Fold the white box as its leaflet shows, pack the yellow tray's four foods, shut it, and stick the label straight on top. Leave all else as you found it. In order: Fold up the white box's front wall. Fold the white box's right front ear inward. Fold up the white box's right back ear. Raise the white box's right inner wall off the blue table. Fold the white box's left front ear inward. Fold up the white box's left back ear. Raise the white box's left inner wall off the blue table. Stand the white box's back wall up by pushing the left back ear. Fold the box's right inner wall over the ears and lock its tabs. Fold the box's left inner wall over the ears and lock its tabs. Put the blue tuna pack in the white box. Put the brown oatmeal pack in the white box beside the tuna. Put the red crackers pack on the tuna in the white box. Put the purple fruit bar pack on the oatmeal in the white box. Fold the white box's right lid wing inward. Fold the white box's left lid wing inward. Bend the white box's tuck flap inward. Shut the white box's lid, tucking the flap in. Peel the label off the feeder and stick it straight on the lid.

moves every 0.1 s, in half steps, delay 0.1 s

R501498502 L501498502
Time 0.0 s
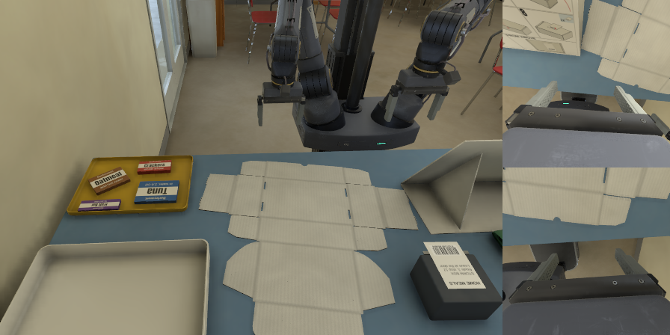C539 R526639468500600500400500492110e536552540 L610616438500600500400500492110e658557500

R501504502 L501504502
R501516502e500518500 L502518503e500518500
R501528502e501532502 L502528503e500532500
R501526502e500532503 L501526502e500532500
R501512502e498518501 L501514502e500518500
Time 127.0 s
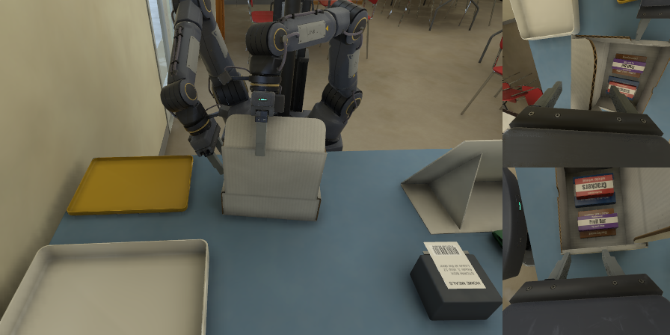C539 R486649428546589496491500400060e461561500 L509613398497595468509532594092e565565476

L482486585540500497500
L493492602529500498500
L504508600520498497500
L507522598518498497500
L508534592519500498500
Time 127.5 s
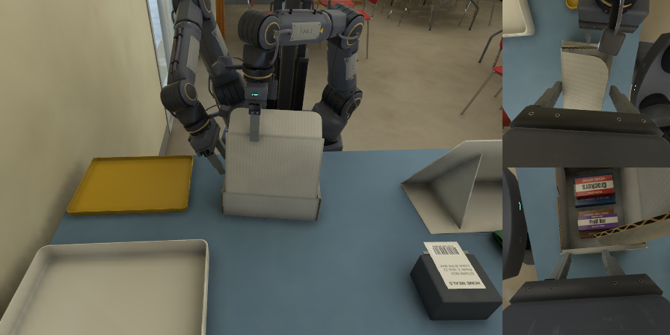C539 R486649428546589496491500400060e461561500 L507613421500600498509502600092e563567474

L508542579519500498500
L508548557519500498500
L502554509526500498500
L499558466528500496500
L499554463500500500500
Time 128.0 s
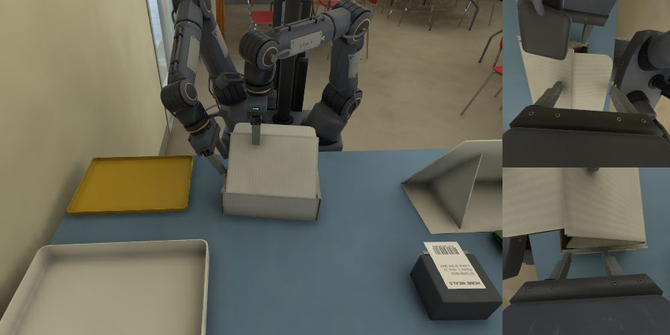C539 R486649428546589496491500400060e461561500 L508627432502598520509480598091e565567472

L500544477467500503500
L500536480461500505500
L498534468474500502500
L499530466487500500500
L498528471
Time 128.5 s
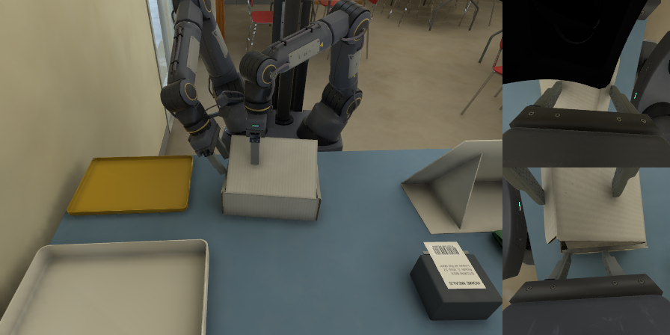C539 R486649428546589496491500400060e461561500 L507637425500600498509502600092e566565475

L499526483491500502500
L502524496484500502500
L502522503484500502500
L502518506491500502500
L504516515504500499500
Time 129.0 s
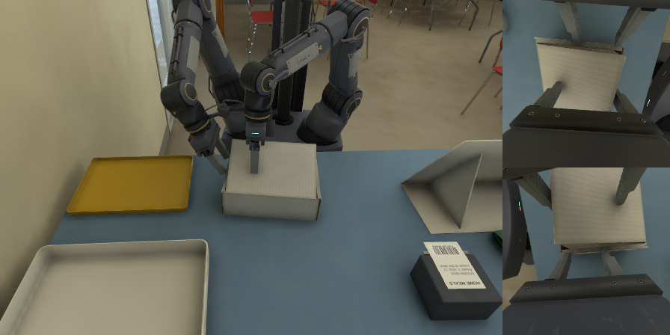C539 R486649428546589496491500400060e461561500 L507643424498599488509512599093e567564477

L504516528515500496500
L505520542516500498500
L505522552512500499500
L505518546510500500500
L503516533509500498500
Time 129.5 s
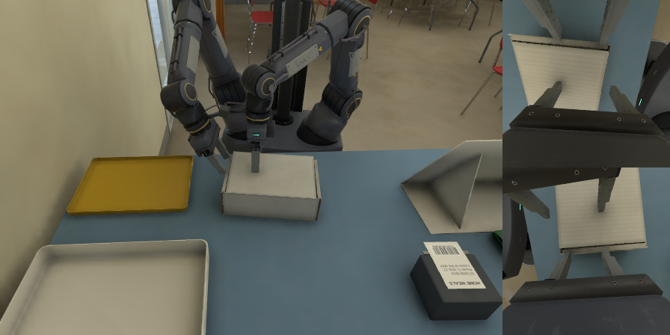C539 R486649428546589496491500400060e461561500 L508647433500600496509504600092e568563478

L502510519
L502504509
hold
hold
R504512505 L501488502
